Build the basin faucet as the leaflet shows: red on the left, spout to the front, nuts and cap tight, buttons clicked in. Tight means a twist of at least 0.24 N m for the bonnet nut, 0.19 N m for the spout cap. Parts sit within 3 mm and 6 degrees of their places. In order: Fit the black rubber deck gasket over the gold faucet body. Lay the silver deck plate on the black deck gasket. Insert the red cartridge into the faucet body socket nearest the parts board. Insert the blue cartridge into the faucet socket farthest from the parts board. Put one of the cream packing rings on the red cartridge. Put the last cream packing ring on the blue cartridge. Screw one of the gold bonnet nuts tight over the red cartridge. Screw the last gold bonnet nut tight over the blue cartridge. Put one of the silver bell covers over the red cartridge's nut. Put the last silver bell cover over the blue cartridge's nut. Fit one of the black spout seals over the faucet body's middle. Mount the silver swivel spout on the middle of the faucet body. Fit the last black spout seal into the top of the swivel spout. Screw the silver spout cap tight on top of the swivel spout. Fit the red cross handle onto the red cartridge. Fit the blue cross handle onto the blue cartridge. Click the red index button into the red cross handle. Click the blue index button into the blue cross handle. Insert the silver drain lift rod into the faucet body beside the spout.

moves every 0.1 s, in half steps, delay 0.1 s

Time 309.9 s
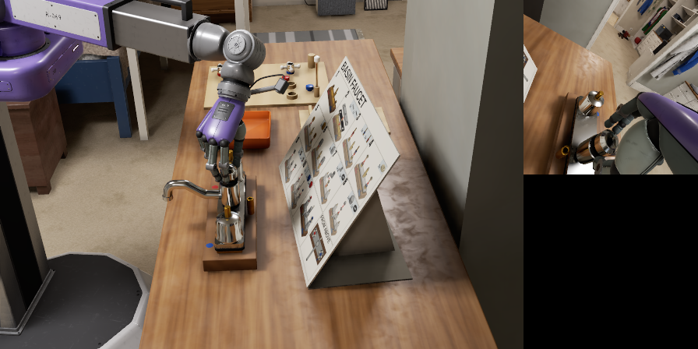C532 R477670531499600501464500407043t514519622i523577623m506576623r492530571l483531561e462619570

R496498501499384498500t501501500r500501504l500501506
R496498501499386496500
R496498501501386496500l500501502
R498496499501386498500
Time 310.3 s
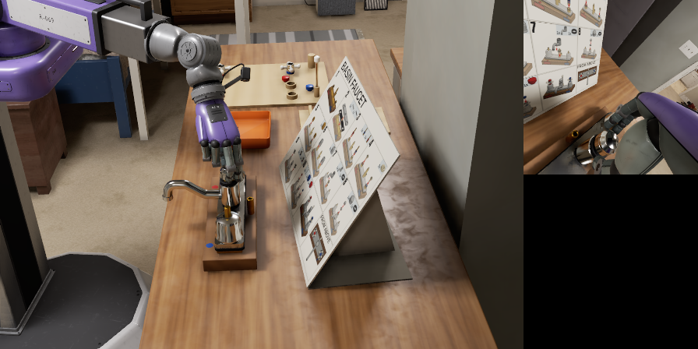C532 R477670531499600500542501409041t515520622i523575623m506575623r492532578l482532570e442618569

R498496499501386498500
R498498499501386496500
R498498499501386496500
R498498499501384498500
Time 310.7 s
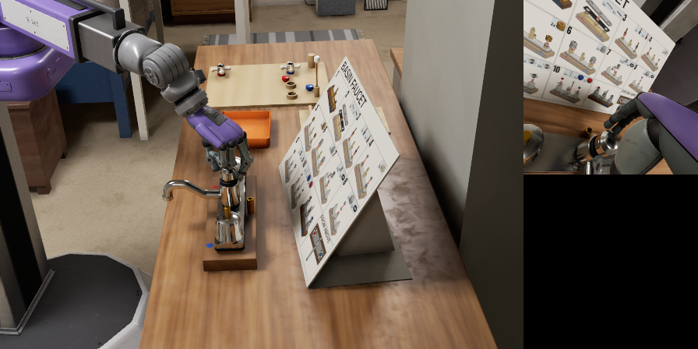C532 R476670531499600500594501466041t515520622i523575623m506575623r492532578l482532570e431618555

R499498498504386499500
R499498498504386499500
R499496498504384499500
R498496499502388501500
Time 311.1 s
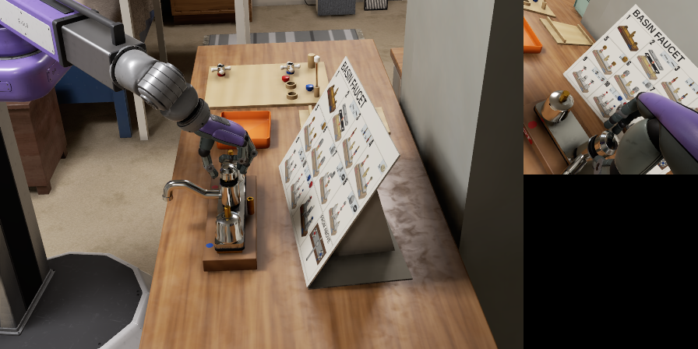C532 R476670531500600499590501543041t515520622i523575623m506575623r492532578l482532570e436619535

R498498499502402501500
R498498499502422501500
R500498500502456501500
hold
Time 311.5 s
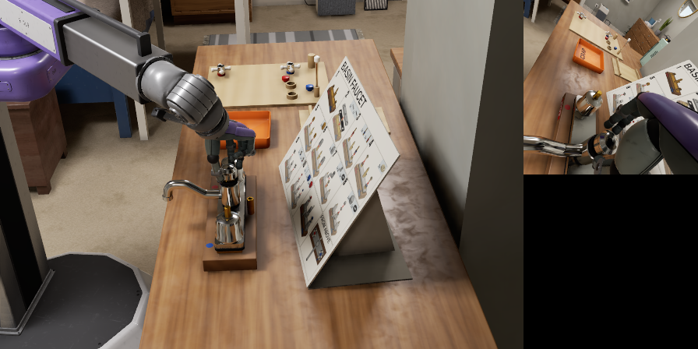C532 R476670531501600499543500590041t515520622i523575623m506575623r492532578l482532570e450619523

hold
hold
Rt500504500i500495500m500497500
R498498501500502500500t500505500i500494500m500495500
